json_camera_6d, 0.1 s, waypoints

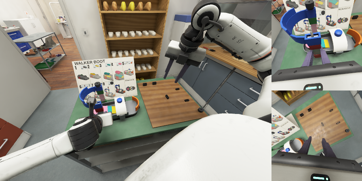R 182 -65 465, -3 55 83, 89 40 -23, 47. L -185 131 498, -18 6 98, 97 -17 19, 27. Base. Head -35 42. Camera 524, 0 -75 -67
{"right": {"position": [0.182, -0.065, 0.465], "rotation": [0.457, -0.735, 0.501, 0.889, 0.396, -0.231], "gripper": 0.047}, "left": {"position": [-0.185, 0.131, 0.498], "rotation": [-0.176, -0.984, 0.024, 0.968, -0.168, 0.188], "gripper": 0.027}, "base": [0.000, 0.000, 0.000], "head": [-0.606, 0.730]}

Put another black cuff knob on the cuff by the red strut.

{"right": {"position": [0.243, -0.042, 0.480], "rotation": [0.399, -0.752, 0.525, 0.917, 0.313, -0.248], "gripper": 0.047}, "left": {"position": [-0.184, 0.132, 0.498], "rotation": [-0.179, -0.983, 0.036, 0.968, -0.169, 0.185], "gripper": 0.000}, "base": [0.000, 0.000, -0.001], "head": [-0.603, 0.730]}
